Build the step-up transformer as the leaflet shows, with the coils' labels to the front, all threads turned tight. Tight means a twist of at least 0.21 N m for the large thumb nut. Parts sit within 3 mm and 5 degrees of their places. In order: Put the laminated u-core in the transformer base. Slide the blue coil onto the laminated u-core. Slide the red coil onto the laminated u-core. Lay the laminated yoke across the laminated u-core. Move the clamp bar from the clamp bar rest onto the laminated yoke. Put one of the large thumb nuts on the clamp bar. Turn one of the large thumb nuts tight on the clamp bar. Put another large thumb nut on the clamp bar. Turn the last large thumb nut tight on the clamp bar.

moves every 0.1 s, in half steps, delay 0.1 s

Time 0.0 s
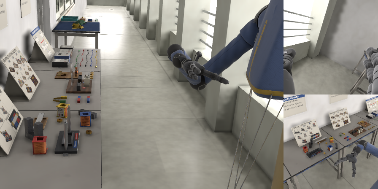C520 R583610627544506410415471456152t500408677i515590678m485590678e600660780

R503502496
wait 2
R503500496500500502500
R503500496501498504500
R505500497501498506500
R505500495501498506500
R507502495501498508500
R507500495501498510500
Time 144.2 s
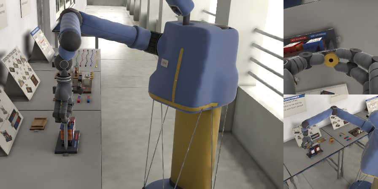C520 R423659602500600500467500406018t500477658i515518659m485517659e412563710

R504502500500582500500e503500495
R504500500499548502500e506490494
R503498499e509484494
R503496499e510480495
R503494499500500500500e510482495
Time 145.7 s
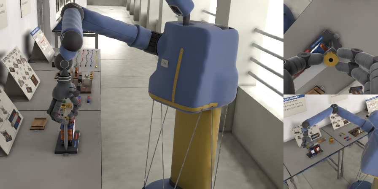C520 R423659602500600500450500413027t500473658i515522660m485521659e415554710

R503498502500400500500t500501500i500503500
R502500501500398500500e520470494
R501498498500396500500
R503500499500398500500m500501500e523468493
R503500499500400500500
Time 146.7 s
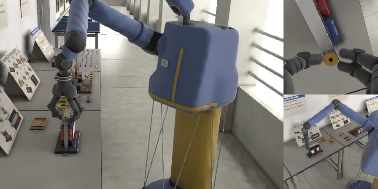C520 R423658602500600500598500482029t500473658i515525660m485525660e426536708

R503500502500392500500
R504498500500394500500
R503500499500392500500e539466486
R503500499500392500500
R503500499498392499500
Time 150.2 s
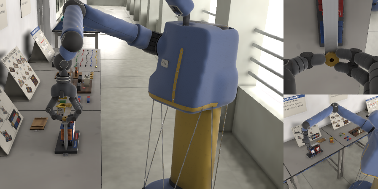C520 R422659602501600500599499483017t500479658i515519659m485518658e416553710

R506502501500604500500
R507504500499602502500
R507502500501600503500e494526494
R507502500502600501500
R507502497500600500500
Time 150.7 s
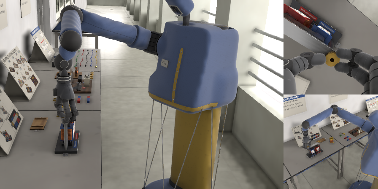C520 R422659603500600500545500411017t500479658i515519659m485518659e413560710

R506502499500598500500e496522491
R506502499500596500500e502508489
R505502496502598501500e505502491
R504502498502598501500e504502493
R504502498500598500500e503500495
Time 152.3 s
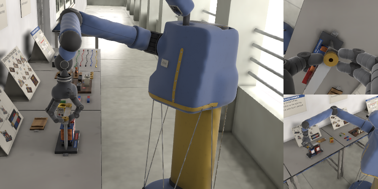C520 R423659602500600500414500448028t500474658i515524660m485524659e412563710

Rm500502501
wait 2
R503500499500458500500i500501500e511476497
R503498499500416500500
R504496500500400500500e515466498
R503498502501398498500
R502500501501398498500
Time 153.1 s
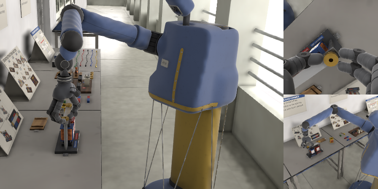C520 R423659603500600501466501406029t500474659i515525660m485525659e415555710

R503500499498398499500e514472497
R503500499498400499500
R502498501500398500500
R502500501500398500500e520468494
R503500499500400500500
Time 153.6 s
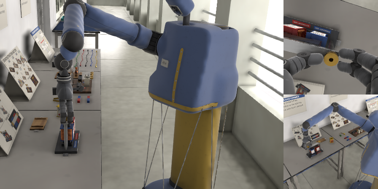C520 R423659602500600501548500412029t500474659i515525660m485525659e419547709

R503498499498398499500
R503500499498396499500e525466494
R502500501500394500500
R504500500500394500500
R503500499500396500500e529466492
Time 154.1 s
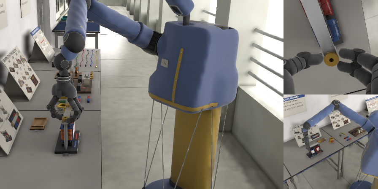C520 R423659602501600501600499500029t500474659i515525660m485525659e426538708

R503500499498396499500
R503500499498394499500
R503500499500392500500e538464488
R503498499499390502500
R506498499498390499500
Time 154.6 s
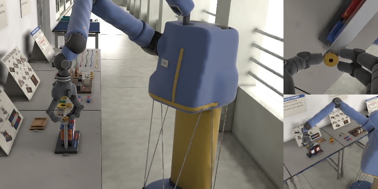C520 R423659602500600501563499578029t500474659i515525660m485525659e435527706

R502500501498390499500e543466487
R502500501498390499500
R504500500500388500500
R504500500500392500500
R503500499498398499500e516492493
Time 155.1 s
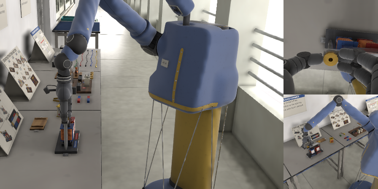C520 R423659602500600501465499594029t500473659i515525660m485525659e448518702

R502500501498404499500e494504501
R502502501498404499500e493506500
R502502501500404500500t500505500i500495500m500496500e497504498
R504502500500404500500t500501500i500488500m500489500e498506496
R504502500500408500500i500496501m500496501e497506498
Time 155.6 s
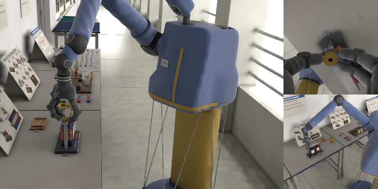C520 R423659602500600500402500522023t500475659i515521660m485521660e447518702

R502502501500470500500t500501499i500502500m500502500
R503502499500552500500t500505498i500503498m500503499e453536511
R503502499500598500500t500507496i500499497m500499497
R500502500500610500500t500506497m500498498
R500500500502612501500t500507498i500495499m500496499
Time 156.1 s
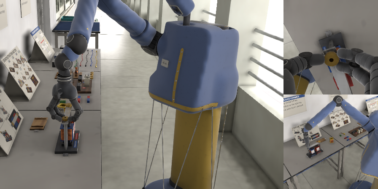C520 R423659602501600500412501548020t500477657i515520659m485520658e437526706

R500500500502614501500i500496499
R502500501502610501500t500507498m500497500
R501502503502608501500t500507497i500496499m500496499
R501502503502610501500e471540501
R502502504502608501500m500497499
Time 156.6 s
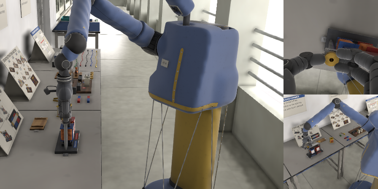C520 R423659602501600500496500600018t500478658i515519659m485518658e427536708

R503502502501606503500
R503502502501606503500
R503502502500606500500e478538501
R503502502500604500500
R505502503500602500500
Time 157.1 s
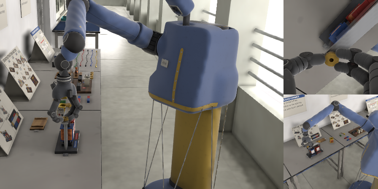C520 R422659602501600500581500558018t500478658i515519659m485518659e420546709

R505502503502602501500
R505502503502602501500e487532494
R506502501502602501500
R506502501499602502500
R506502501499602502500e488532497
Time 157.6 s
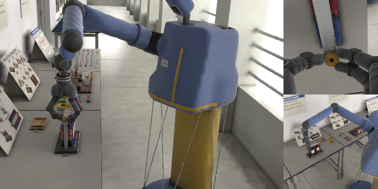C520 R422659602501600501595500468017t500479658i515519659m485518659e415555710

R506502501500602500500
R506502499502600501500
R506502499502600501500e496526491
R507502497500598500500
R506502499499598502500e497518493
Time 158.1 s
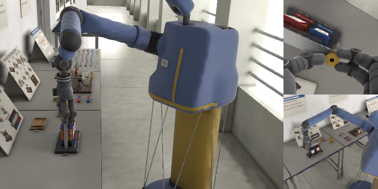C520 R422659603501600500531500405017t500479658i515519659m485519659e412562710

R504502498502596501500i500497499m500496498e502508492
R504502498502596501500e505502491
R504502498500598500500e503500495
R504502498500598500500e503502495
R501502498502598501500e504502493
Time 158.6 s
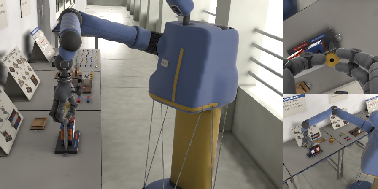C520 R423659603501600500437500423017t500479658i515519659m485518658e412563710

R501502498502578501500t500504498i500498500m500498499
R501502498499542502500t500501500i500499500m500499500
Rt500499500i500501500m500501500
R501502498500500500500t500498500i500503500m500503500
R503502499t500497500i500505500m500505500
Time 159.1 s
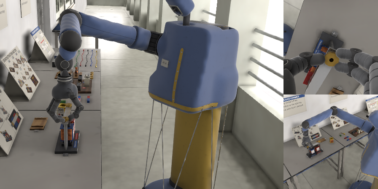C520 R423659602500600500413500450020t500477658i515519659m485519658e412564710

Rm500504500
Rt500498499m500502500
hold
Rt500499500
R503500499i500501501m500501501
Rm500502501
Rt500500501
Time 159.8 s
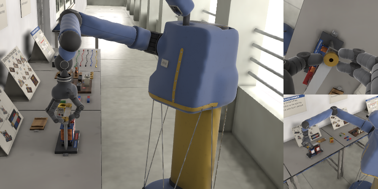C520 R423659602500600500414500450028t500473658i515524660m485524659e412564710

Rm500501501
R503500499500482500500m500501501e510478495
R503498499500444500500
R504496500500414500500e517466496
R503500502500400500500
R502498501500398500500e515468498
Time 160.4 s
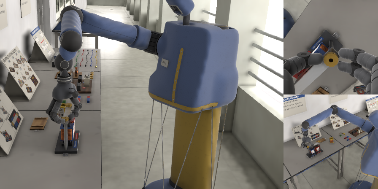C520 R423659602500600500453500412029t500473659i515524660m485525660e414557710

R502500501500400500500
R503498499500400500500
R503500499498398499500e517470496
R503500499498400499500
R502500501500398500500
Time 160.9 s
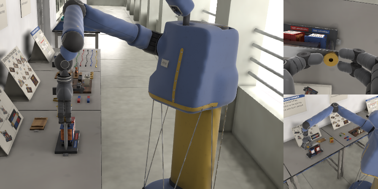C520 R422659602500600500535500406029t500473659i515524660m485525660e418548710

R502500501500398500500e522470490
R503500499500398500500
R503500499500398500500
R504500500500394500500e527466491
R503500499500392500500
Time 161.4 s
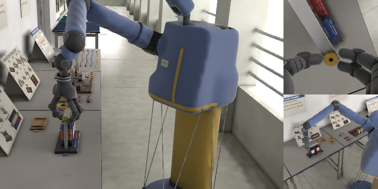C520 R423659602500600501597500474029t500473659i515524660m485525660e424539708

R503498499498392499500e531462491
R503500499498394499500
R502500501500394500500
R502500501500392500500e538464488
R504500500498390499500
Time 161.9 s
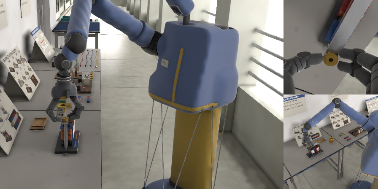C520 R422659602500600501574499567029t500473659i515524660m485525660e434529706

R504498500498390499500
R503500499498390499500e544468485
R503500499500388500500
R504498500499388502500
R502498501498394499500e528482489
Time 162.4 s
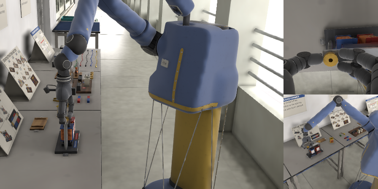C520 R423659602500600501470499595029t500473659i515524660m485525660e446519702

R502500501498400499500e508496495
R502502501498404499500e497504498
R503502499500402500500e497506498
R504502500500402500500t500508500i500493500m500492500e498506496
R504504500500402500500t500501499i500499500m500498500e498506496
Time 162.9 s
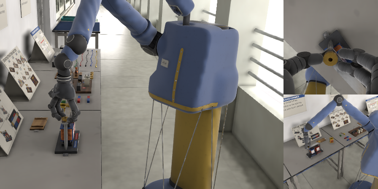C520 R423659602500600500406500534026t500475659i515523660m485524660e447518702

R502502501500422500500t500502498i500499499m500499499e492510498
R502502501500496500500t500503497i500499498m500499498e471524506
R502502501500568500500t500506497i500496498m500497498e449538514
R502502501500604500500
R500500500500614500500t500506498i500496499m500496499
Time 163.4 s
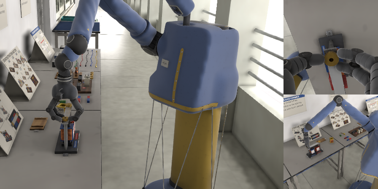C520 R423659602500600500406500535020t500477657i515520658m485520658e438524705

R501500498502614501500t500507498
R500500500502612501500
R500500500502610501500i500496499m500498500
R501500503502610501500i500495499m500497500
R501502503502610501500t500507497m500497499e471540501
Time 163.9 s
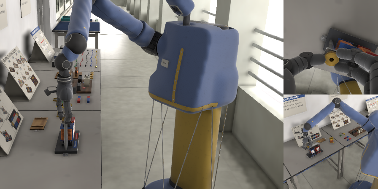C520 R423659602500600500481500598018t500478658i515519659m485518658e428535708

R501502503499608502500
R503502502499608502500
R502502504502606501500
R502502504503606499500e482538496
R503502502500606500500
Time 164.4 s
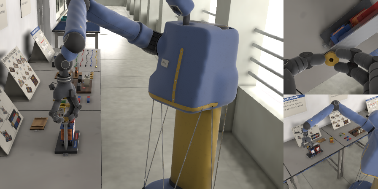C520 R422659602500600500572500569017t500478658i515518659m485518659e421545709

R505502503499604502500
R505502503502604501500e485536498
R505502503502602501500
R506502501500602500500
R506502501500602500500e488532497
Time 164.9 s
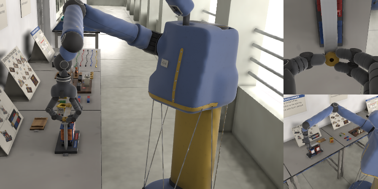C520 R422659602501600500596500472017t500479658i515518659m485518659e415554710

R506502501502602501500
R507500500501602503500
R506502499499602502500e490528496
R506502499500600500500
R506500499500598500500
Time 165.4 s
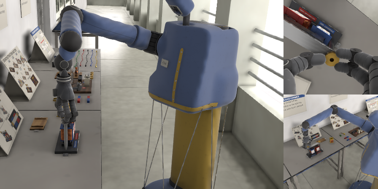C520 R422659603501600500534500406017t500479658i515519659m485518659e412561710

R506502499502596501500e500518493
R506502499502598501500e504504493
R504500498501598503500e504500493
R504500498499598502500e502502492
R504500498500598500500e503502495
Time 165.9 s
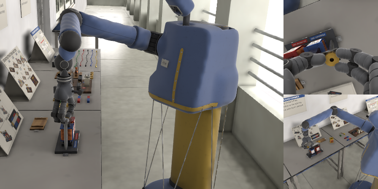C520 R423659603500600500455500411017t500479658i515519659m485518658e412563710

R501500498500596500500t500506497i500497498e504500493
R501500498500568500500t500503499i500498500m500499500
R501500498500530500500t500499500i500501500m500501500
Rt500498500i500502500m500502500
Rt500497500i500503500m500503500
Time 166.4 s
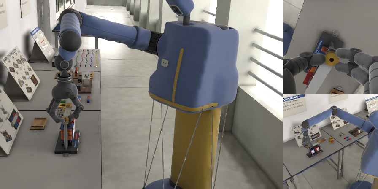C520 R423659602501600500413501450020t500477658i515520659m485519659e412564710

Rt500497500i500504500m500504500
hold
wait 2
Ri500501500m500502501
hold
hold
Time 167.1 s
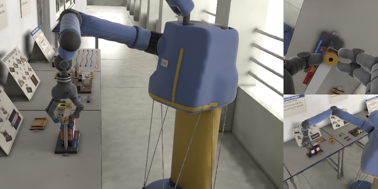C520 R423659602501600500413501450028t500474658i515524660m485524660e412564710

Ri500501500
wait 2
R504500500500460500500e513472494
R504500500500420500500
R504496500500402500500e517466496
R502498501500400500500
R500498500500398500500e515470498
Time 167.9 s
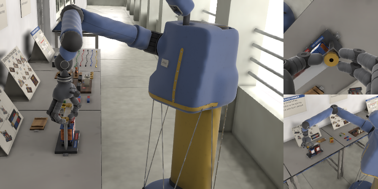C520 R423659602500600501462501407028t500474658i515525660m485524660e415556710

R503500499498398499500
R503500499500398500500e517470496
R502500501500398500500
R503498499500398500500e520468494
R502502501500398500500
